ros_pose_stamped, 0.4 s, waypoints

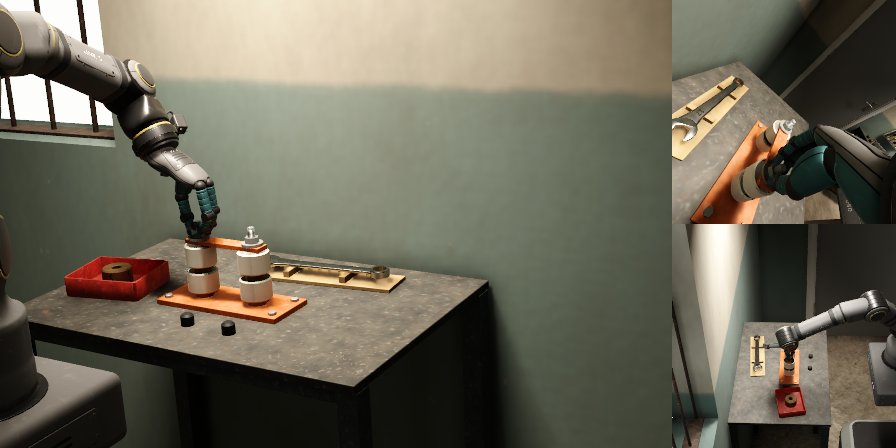R 503 48 907, 1 1 -100, -21 -98 -1, 10, tips 12 29 104, 20 52 105, 5 50 104. Base. Camera -610 -860 1319, 82 50 -28, 51 -86 -6
pose: {position: {x: 0.5032, y: 0.0476, z: 0.9066}, orientation: {x: -0.994, y: 0.108, z: -0.004, w: 0.004}}
gripper: {position: 0.0096}
thumb: {thumb_x: 0.0120, thumb_y: 0.0286, thumb_z: 0.1044}
index: {index_x: 0.0198, index_y: 0.0521, index_z: 0.1046}
middle: {middle_x: 0.0054, middle_y: 0.0496, middle_z: 0.1040}
base: {forward: 0.0000, left: 0.0000, turn_left: 0.000}

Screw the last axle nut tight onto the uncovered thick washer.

pose: {position: {x: 0.5056, y: 0.0471, z: 0.9072}, orientation: {x: -0.857, y: 0.516, z: -0.001, w: 0.002}}
gripper: {position: 0.0000}
thumb: {thumb_x: 0.0191, thumb_y: 0.0425, thumb_z: 0.0994}
index: {index_x: 0.0188, index_y: 0.0457, index_z: 0.1026}
middle: {middle_x: 0.0053, middle_y: 0.0464, middle_z: 0.1027}
base: {forward: 0.0001, left: -0.0001, turn_left: 0.000}
